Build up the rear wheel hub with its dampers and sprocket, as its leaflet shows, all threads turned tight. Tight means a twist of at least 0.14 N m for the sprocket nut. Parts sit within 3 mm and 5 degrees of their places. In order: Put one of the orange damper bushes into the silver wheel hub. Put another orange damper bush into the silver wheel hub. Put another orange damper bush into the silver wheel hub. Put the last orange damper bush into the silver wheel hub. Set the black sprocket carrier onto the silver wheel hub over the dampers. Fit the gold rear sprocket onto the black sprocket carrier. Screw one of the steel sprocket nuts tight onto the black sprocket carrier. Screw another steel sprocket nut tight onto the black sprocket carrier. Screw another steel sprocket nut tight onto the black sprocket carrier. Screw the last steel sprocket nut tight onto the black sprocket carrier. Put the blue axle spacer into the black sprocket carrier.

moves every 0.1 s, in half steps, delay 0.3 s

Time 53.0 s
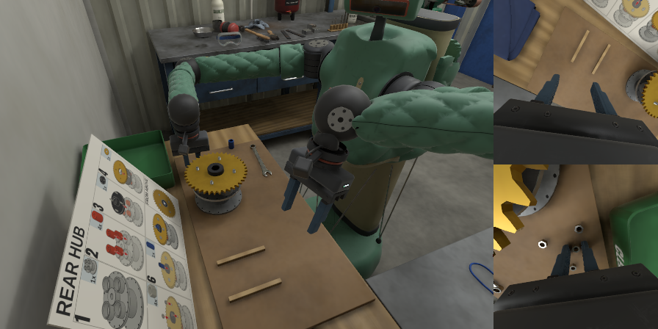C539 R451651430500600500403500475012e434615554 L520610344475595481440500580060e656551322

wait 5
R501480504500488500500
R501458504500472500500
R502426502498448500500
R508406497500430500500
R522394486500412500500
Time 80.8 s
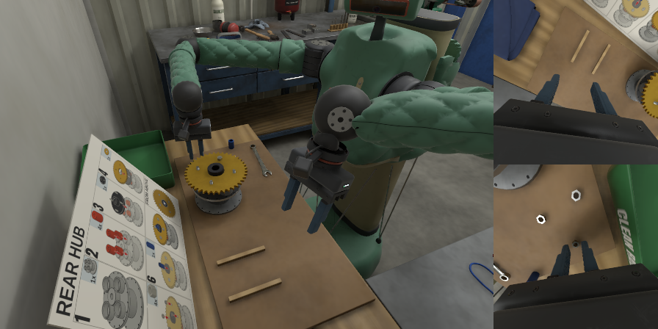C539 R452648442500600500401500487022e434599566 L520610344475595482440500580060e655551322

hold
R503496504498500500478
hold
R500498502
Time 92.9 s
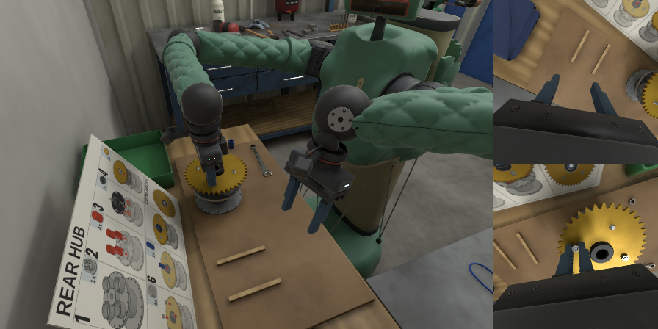C539 R472625388500600500489500599012e442575511 L520610344475595482439500580060e655551322

R501498504500612502500
R501498504500586500500
R501498504500554500511
R501498504500524500500
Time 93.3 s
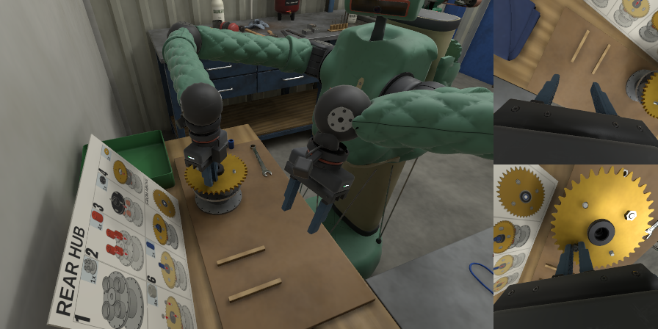C539 R472625387500600500564500577012e443570511 L520610344475595482439500580060e655551322

hold
hold
hold
hold
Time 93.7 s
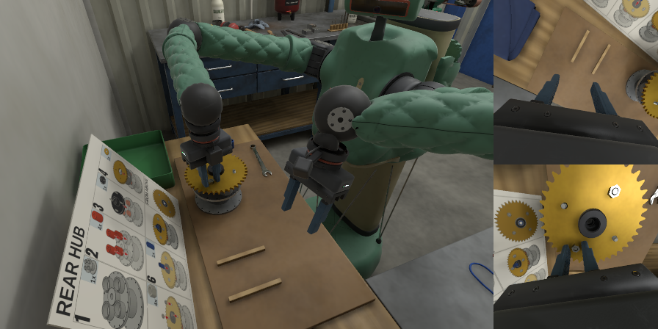C539 R471625388500600500582500558023e443569512 L520610344476595481439500580060e655551322

R500496502
R500496502500496500500
R500496502500462500500
R501496504500418500500
R501498504500392500500
R501498504500386500500
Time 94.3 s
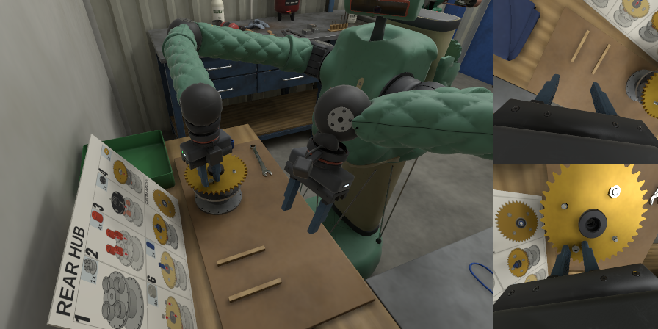C539 R471625388500600500579500561023e443569511 L520610344475595481440500580060e655551322

R502498502500384500500
R502496502500382500500
R502498502498382500500
R501496504498382500500e498522490
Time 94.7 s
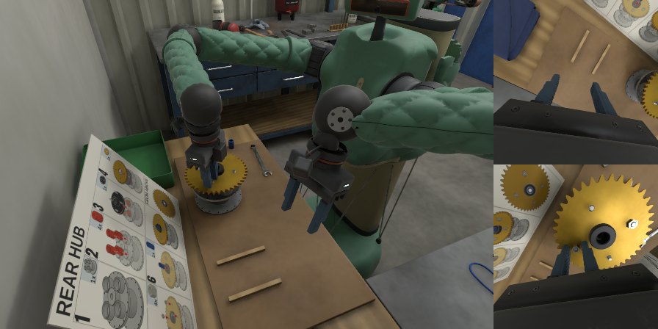C539 R471625388500600500517500599023e442575511 L520610344476595481439500580060e655551322

R501498504500384500500
R501496504500382500500
R500498502500382500500
R500496502498384500500
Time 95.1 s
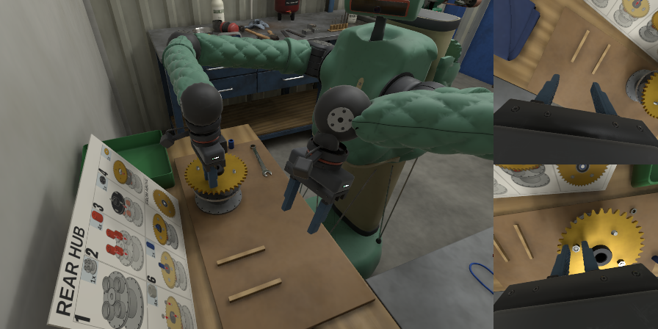C539 R472625388500600500438500578023e442578510 L520610344475595482439500580060e655551322

R500498502500384500500
R501498504500384500500
R501498504500384500500
R501496504500386500500
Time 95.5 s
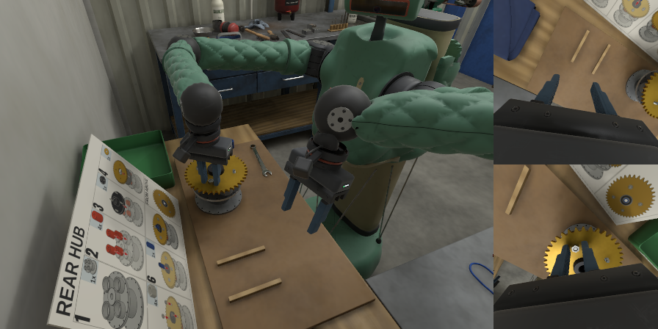C539 R472625388500600500400500507023e441583510 L520610344475595482439500580060e655551322

R502496502500384500500
R502498502500384500500
R500498502500382500500
R501496504500384500500
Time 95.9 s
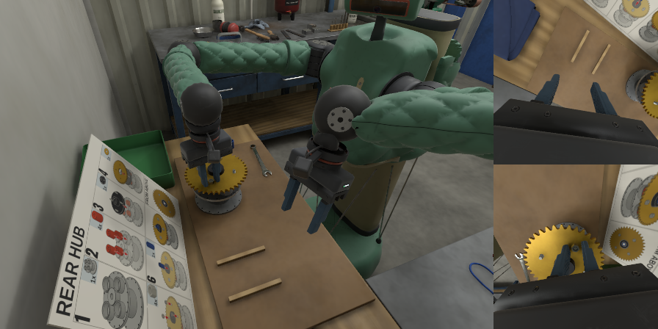C539 R471625388500600500427500431023e441586509 L520610344475595481439500580060e655551322

R501496504500382500500
R501498504500382500500
R500498502500384500500
R502496502500382500500
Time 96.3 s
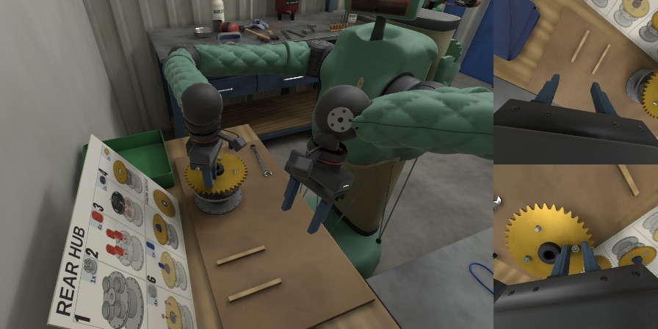C539 R472625388500600500502500400023e440589509 L520610344475595482439500580060e655551322

R502496502500384500477
R501496504500412500500
R501498504500458500500
R501498504500488500500
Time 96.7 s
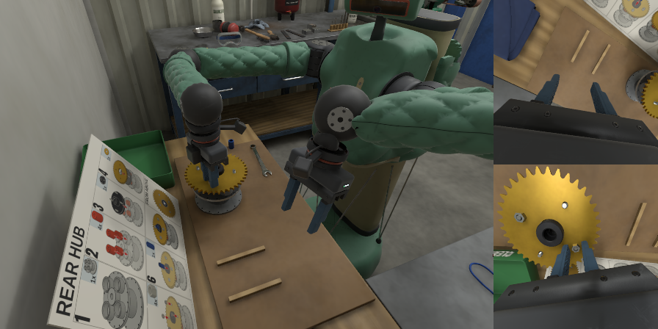C539 R472625388500600500575500434023e440592508 L520610344475595482440500580060e655551322

hold
R500498502500530500500e503496493
R500498502500574500500
R500498502500604500500
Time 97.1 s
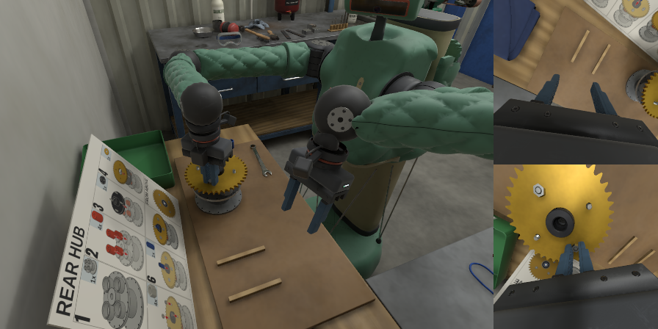C539 R472625388500600500591500459012e440592508 L520610344475595481439500580060e655551322

R500498502500614500500
R500498502500614500500
R500498502500614500500
R500498502500614500500
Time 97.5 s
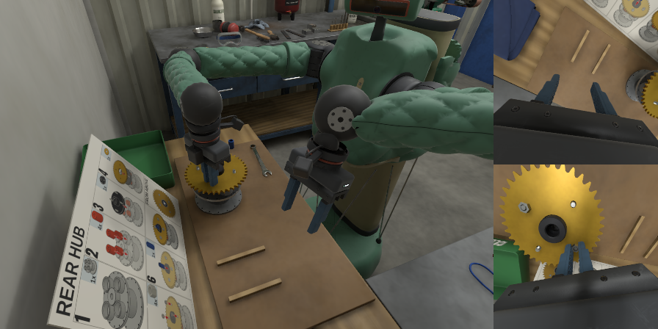C539 R472625388500600500557500418012e440590509 L520610344475595481440500580060e655551322

R501498504500612500500
R501498504500614500500
R500498502500614500500
R500498502500616500500
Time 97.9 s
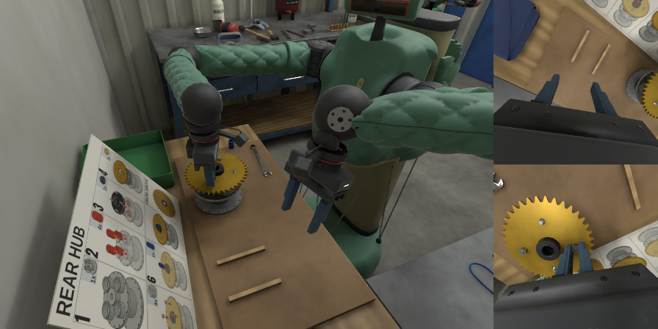C539 R472625388500600500480500402012e440588509 L520610344475595481440500580060e655551322

R500498502500616500500e505482493
R501498504500612500500
R501498504500614500500
R501498504500616500500
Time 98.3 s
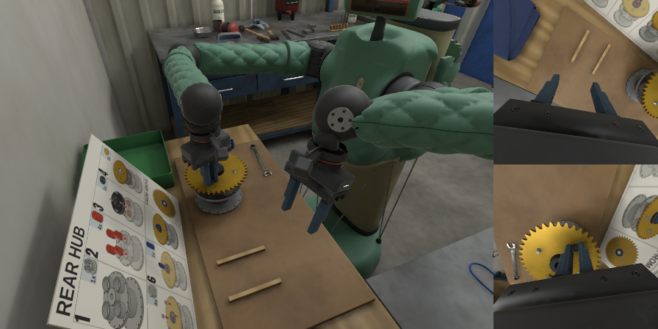C539 R472625388500600500415500448012e441585510 L520610344475595481439500580060e655551322

R501498504500616500500
R500498502500614500500
R500498502500616500500
R501498504500616500500
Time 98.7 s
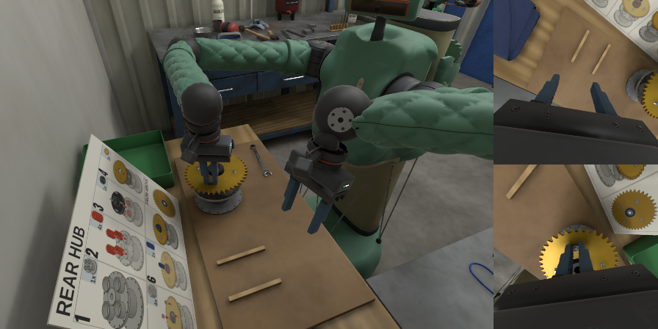C539 R472625388500600500403500526012e441581510 L520610344475595482439500580060e655551322

R501498504502614500500
R501498504502616500500
R501498504500614500500
R501498504500616500500
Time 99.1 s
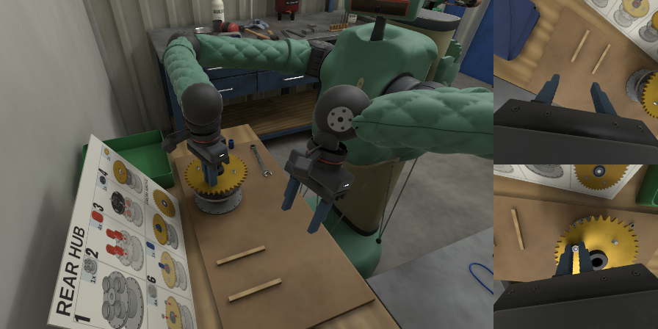C539 R472625388500600500453500588012e442577511 L520610344475595481440500580060e655551322

R501498504500616500500
R500498502500616500500e508476490
R500498502500598500500
R500498502500566500500
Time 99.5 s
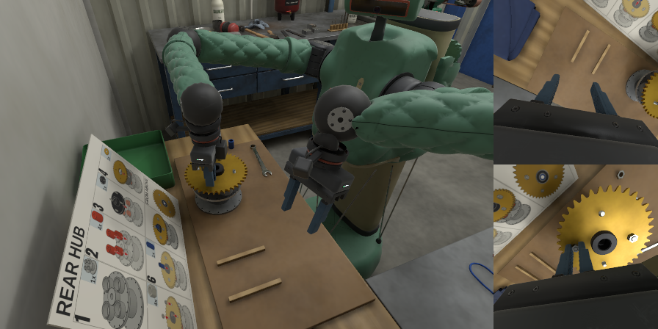C539 R472625388500600500532500595012e442573511 L520610344475595482439500580060e655551322

R501498504502534500511
hold
hold
hold
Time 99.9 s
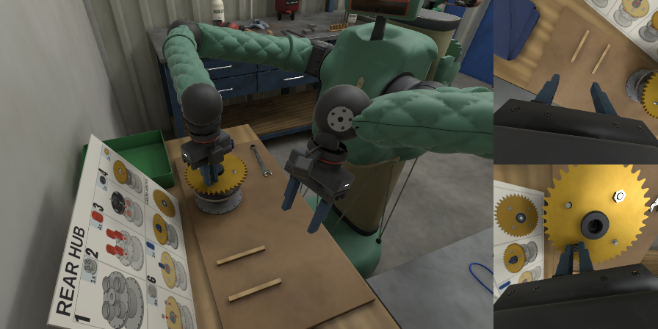C539 R472625388500600500579500561012e443569511 L520610344475595481440500580060e655551322

R502496502498480500500
R502496502498436500500
R500498502500400500500
R501498504500386500500
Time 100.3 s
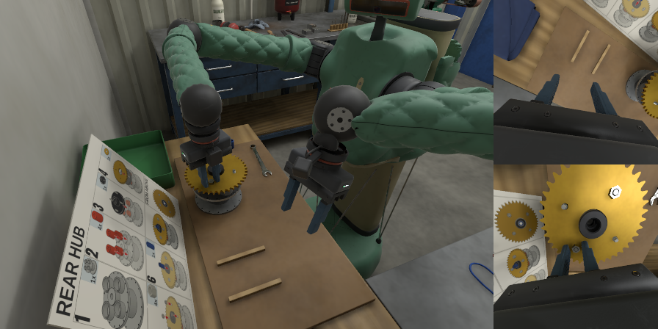C539 R471625388500600501580499559023e443569511 L520610344476595482440500580060e655551322

R501498504500382500500
R501496504500384500500
R500498502500382500500
R502496502498384500500
